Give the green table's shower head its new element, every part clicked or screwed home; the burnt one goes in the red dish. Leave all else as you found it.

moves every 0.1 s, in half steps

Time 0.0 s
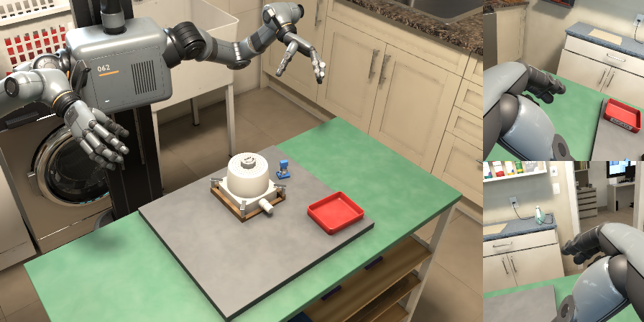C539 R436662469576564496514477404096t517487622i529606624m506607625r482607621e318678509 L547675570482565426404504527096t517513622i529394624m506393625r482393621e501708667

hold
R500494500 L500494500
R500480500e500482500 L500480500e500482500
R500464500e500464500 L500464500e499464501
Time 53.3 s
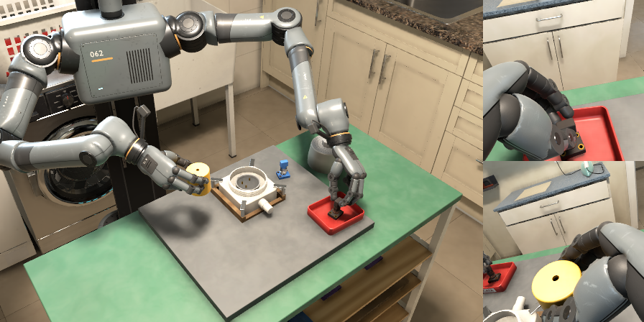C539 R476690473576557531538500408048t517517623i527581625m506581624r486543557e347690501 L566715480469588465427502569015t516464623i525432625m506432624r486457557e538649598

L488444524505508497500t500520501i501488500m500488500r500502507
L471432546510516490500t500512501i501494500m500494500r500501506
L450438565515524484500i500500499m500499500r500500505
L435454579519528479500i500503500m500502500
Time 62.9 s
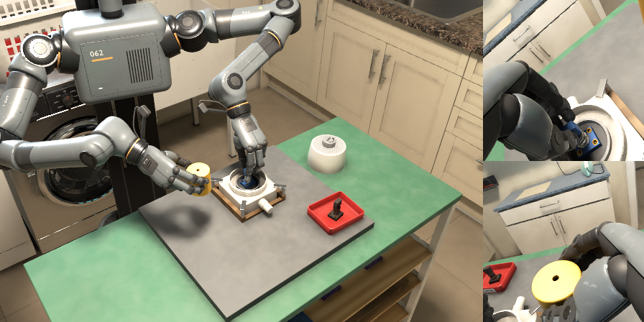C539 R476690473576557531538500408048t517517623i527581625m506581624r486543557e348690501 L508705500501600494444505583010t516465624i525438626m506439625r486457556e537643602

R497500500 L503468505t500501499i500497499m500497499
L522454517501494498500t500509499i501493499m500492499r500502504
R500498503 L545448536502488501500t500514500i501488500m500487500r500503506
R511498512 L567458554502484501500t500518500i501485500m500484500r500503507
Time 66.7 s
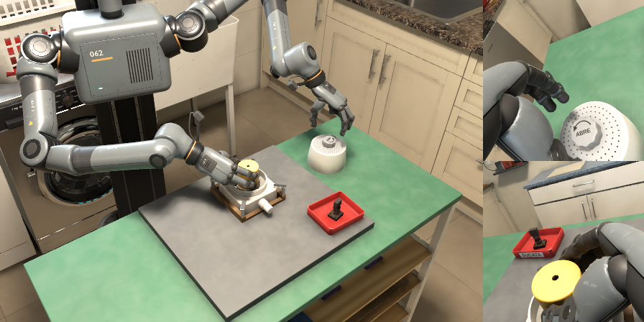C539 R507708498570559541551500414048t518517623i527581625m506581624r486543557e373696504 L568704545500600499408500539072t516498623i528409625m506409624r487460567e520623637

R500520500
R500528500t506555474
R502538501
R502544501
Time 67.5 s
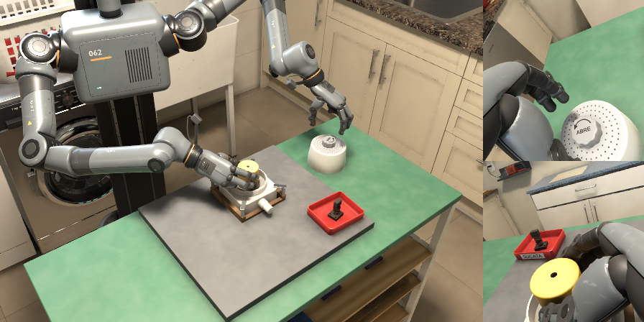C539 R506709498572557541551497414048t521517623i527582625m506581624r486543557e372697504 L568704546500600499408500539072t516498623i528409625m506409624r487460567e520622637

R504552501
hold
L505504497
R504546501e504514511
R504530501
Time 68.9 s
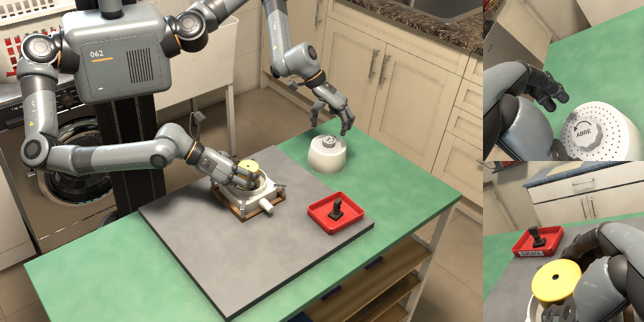C539 R507709498569560541551500414048t517517623i527581625m506582624r486543557e373696504 L569704545500600499408500539071t516497623i528410625m506409624r487460567e520623637

R500496500t500499500i500501500m500500501 L500516497t500493500m500505500
Rt500499500m500501500 L502524497t500494500i500505500m500505500
R499496502t500499500i500502500m500502500 L504530495t500494500i500505500m500505500
Rt501499499i500502500m500502499 L502532497i500505500m500505500
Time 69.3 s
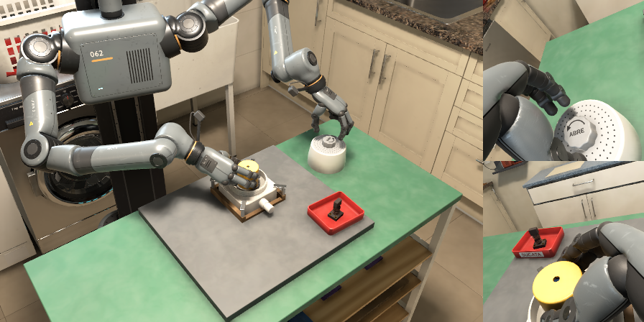C539 R507708498569559541551500414054t517513624i527583625m506584625r486543557e373696504 L569709544500600500408500539057t516489623i527416625m506416624r487460567e522624635

R497498500t501496499i501506500m500505499r500499501 L501530498t500495500i500505500m500505500
R489490494t500487499i501511500m500511500r500499505 L500524500t500496500i500505500m500505500
R479478488t500489500i501510500r500497507 L500518500t500496500i500505500m500505500
R462460477t499494501i500505500m500506501r500498507 L500512500t500497500i500505500m500505500
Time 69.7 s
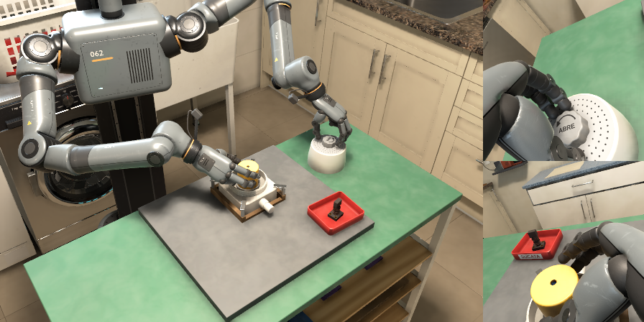C539 R505706497569559541551500414073t517504623i528593625m506593625r487541561e372695503 L569714544500600500408500539046t517484623i526422625m506422624r487460567e524625633

R444444468i500499500m500499500r500499505 L500508500t500497500i500505500m500505500
R430444460i500497500m500497500r500500503e443482485 Lt500497500i500505500m500505500
R421450455t500501500i500496500m500495500r500500502e435486492 Lt500497500i500505500m500505500
R416458451501498498500t500501500i500496500m500496500e428488497 Lt500497500i500505500m500505500
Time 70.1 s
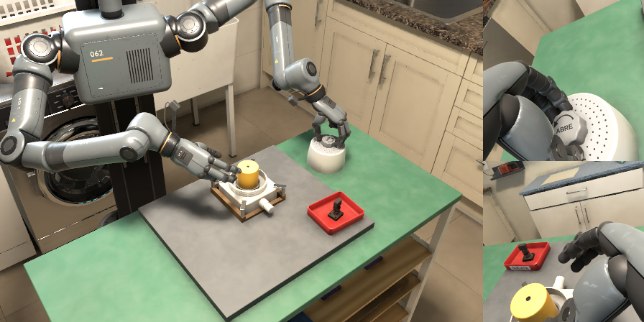C539 R491694489569559541551500414072t517503624i528592625m506592625r487540566e360691500 L569715544500600499408500539037t517481623i526428625m506428624r487460567e524625632

R415464450e428488501 Lt500497500i500502500m500505500
R412468450501500498500e428490507 Lt500501500i500500499m500505500
R413470451501500498500 Lt501500500i500502500m500501500
R418472452501500498500 Lt502478495i499512497m500509496r500500499
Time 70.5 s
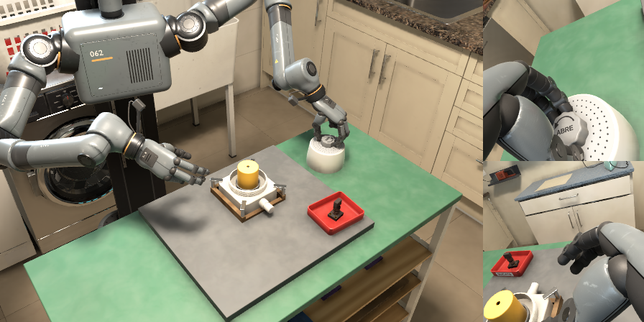C539 R472687478570558541551500414069t517504624i527589625m506589625r487540566e345688501 L569715544500600499408500539035t517482623i526429624m506432625r487460567e524625632

R427476457501500498500 Lt504460486i498520494m500516492r500500497
R448482469 Lt503464488i499518495m500515494
R469488481 L500500500t505461485i498521494m500517493r500500497
R486494492 Li498521493r500500497
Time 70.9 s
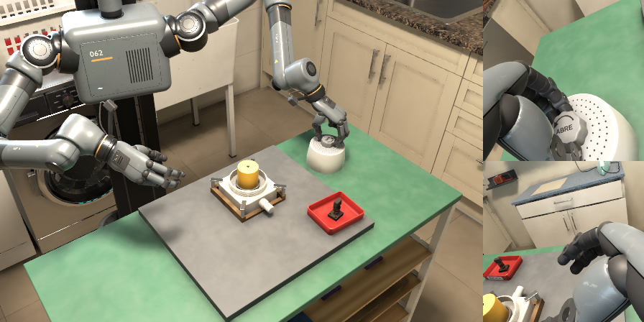C539 R460683471570558541551500414069t517504624i527589625m506589625r487540566e336687503 L569715544500600499408500539030t516478623i526430625m506432624r487460564e524625632

Lm500518492r500500497
Lr500500497
hold
L500498500t506460484i498522493m500519492r500499497
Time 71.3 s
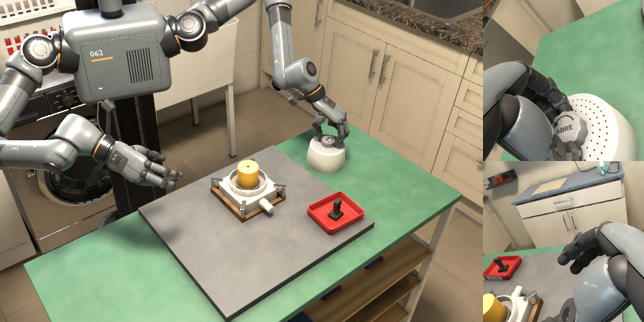C539 R459682471570558542551500414069t517504624i527589625m506589625r487540566e336687503 L569715544500600499408500539030t516478623i526430625m506432624r487460560e524625632

L498484499t506459483i498523492m500519491
L494464495500498500500t506458482m500520491r500499498
L475440483500492500500t506457481i498524492r500499498
L451422469500486500500t507455479i498525491m500522490
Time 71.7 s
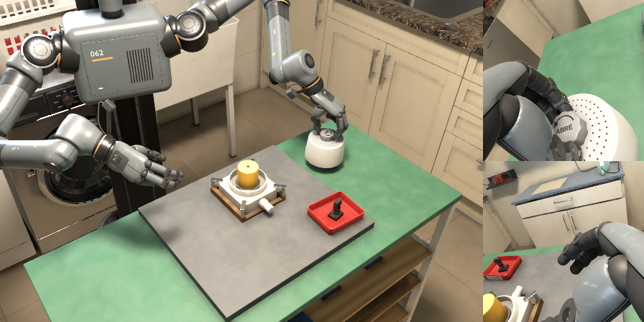C539 R460682471570558542551500414069t517504624i527589625m506589625r487540566e336687503 L566706541500600499406500535030t515477623i526430625m506432624r487458557e523624634

L434418455500484500500t508450475i498528489m500524488r500499499
L423422446500482500500t509449472i498530488m500526487
L416430441500478500500r500499500
L415436440500476500500
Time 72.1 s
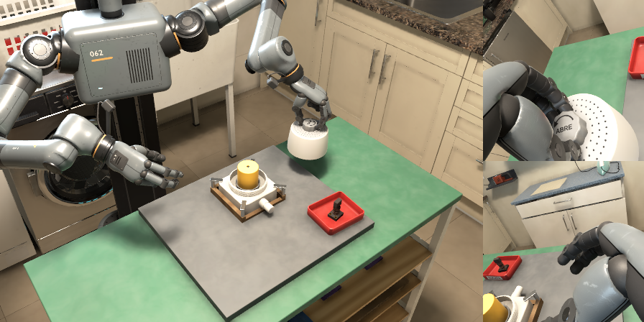C539 R459682471570558541551500414069t517504624i527589625m506589625r487540566e336687503 L550690530500600499402501521029t515477623i526430625m506432624r486457556e526626629

L412440437500474500500
L409444435500472500500
L406452432500472500500e534534374
L406460432500474500500
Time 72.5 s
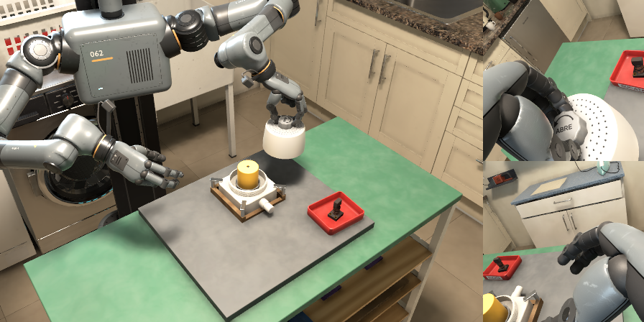C539 R460683471570558541551500414069t517504624i527589625m506589625r487540566e336687503 L531679516501600498400501501029t515477623i526430625m506432624r486457557e535634608

L401472429500476500500e503510362
L401492432499478502500e483482371
L415526440500482500500e472470394
L434552455500484500500e471474418
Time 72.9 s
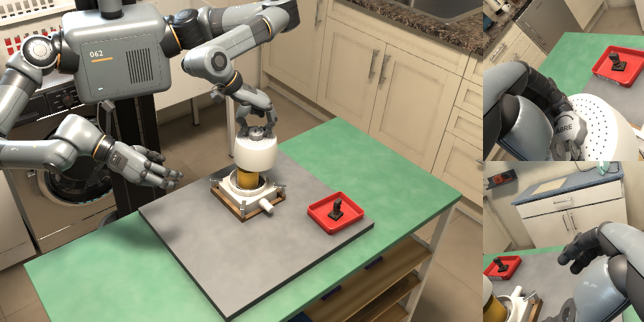C539 R459683471570558541551500414069t517504624i527589625m506589625r487540566e336687503 L511681503502600499401502485029t515477623i526430625m506432624r486457557e533632580

L463560473499488502500e479484450
L487550490499494502500e489490478
L500534500e493492492
L502518504e497492500
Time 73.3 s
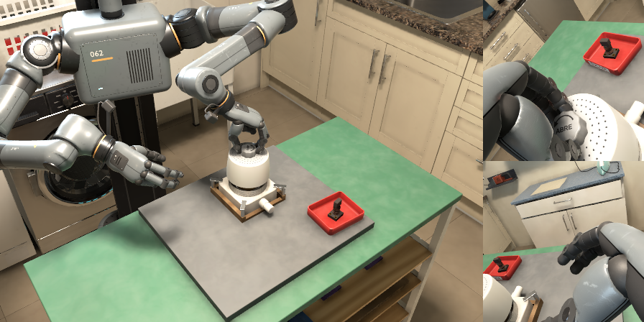C539 R460683471570558541551500414069t517504624i527589625m506589625r487540566e336687503 L508690500501600499402501481029t515477623i526430625m506432624r486457557e529629573

L499506502
hold
hold
hold
L500504500t510450473
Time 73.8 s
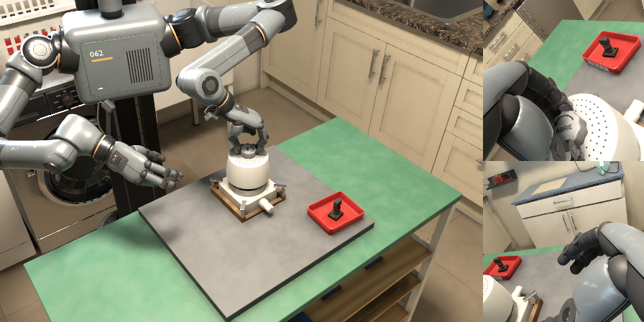C539 R459683471570558542551500414069t517504624i527589625m506589625r487540566e336687503 L508691500501600498402501481029t515477623i526430625m506432624r486457557e529629573

L498508499500500497500
L498514499
L498518499
L498518499
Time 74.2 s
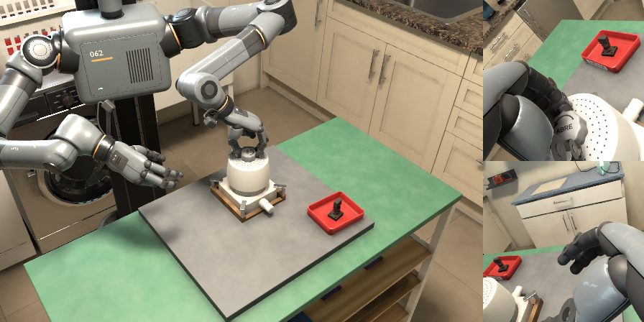C539 R459682471570558542551500414069t517504624i527589625m506589625r487540566e336687503 L508693500503600498402502481029t516477623i526430625m506432624r486457557e529630572

L500516500
L500510500
L499506502
hold
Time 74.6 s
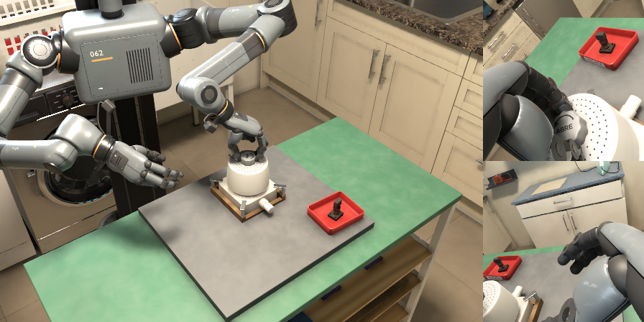C539 R459682471570558542551500414069t517504624i527589625m506589625r487540566e336687503 L508696500502600498402502481029t516477623i526430625m506432624r486457557e529631572

hold
hold
L500500503500510500500
L500502503500524500500
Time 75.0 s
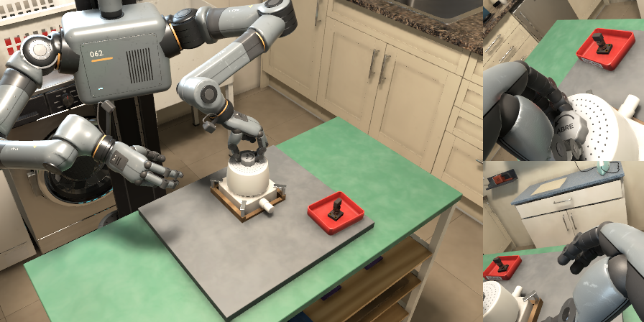C539 R459683471570558542551500414069t517504624i527589625m506589625r487540566e336687503 L508696500502600498401502486029t517477623i526430625m506432624r486457557e529631572

L500502503500548500500
L502502504498570499500
L501502506498584499500e521498583
L502502507501592498500
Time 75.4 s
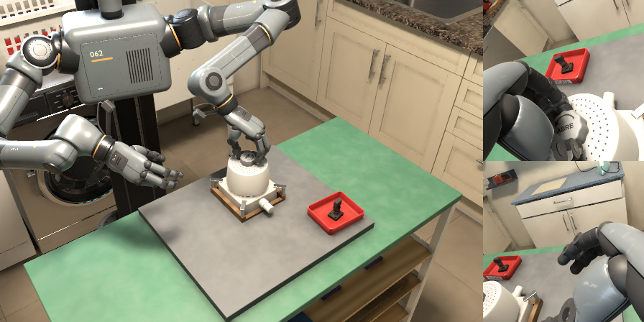C539 R459683471570558542551500414069t517504624i527589625m506589625r487540566e336687503 L508696500501600497407502537029t518477623i526430625m506432624r486457557e533631584

L503502505501596498500
L503502505498596499500
L503502505498596499500
L505502507498594499500
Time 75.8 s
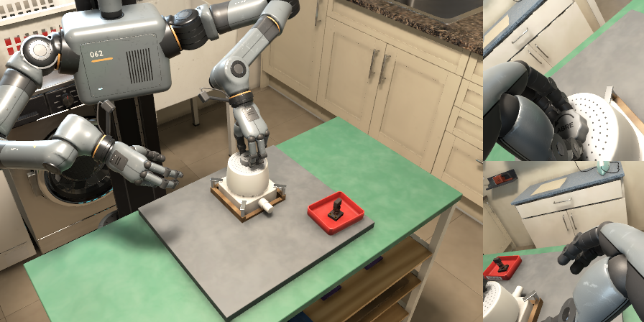C539 R459682471570558542551500414069t517504624i527589625m506589625r487540566e336687503 L508697500499600497454503589029t518476623i526429625m506432624r486457557e535632604

R502500501 L505502507500590500500
L505502507500586500500
L505502507498580499500t506451474i497532487
L507504508500576500500
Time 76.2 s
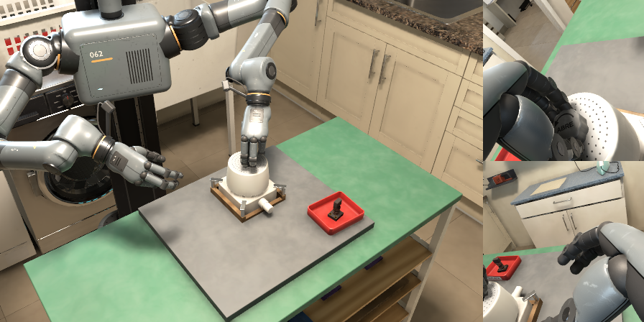C539 R459683470570558542551500414069t517504624i527589625m506589625r487540566e336687503 L509697500498600497514503599029t519475623i526428625m506431625r486457557e534631612

L508504506501574498500
L506504505501574498500e502490468
L506504505501574498500
L506504505500582500500
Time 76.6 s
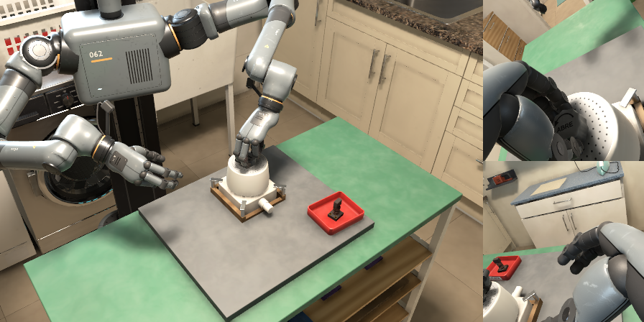C539 R459683470571557541551500414069t517504624i527589625m506589625r487540566e336687503 L509697500497600498563503577029t519475623i526428625m506431625r486457557e534630606

L506502505502590501500
L506502505503594500500
L505502504501596498500
L505502504501596498500t506452474m500528485e489514407
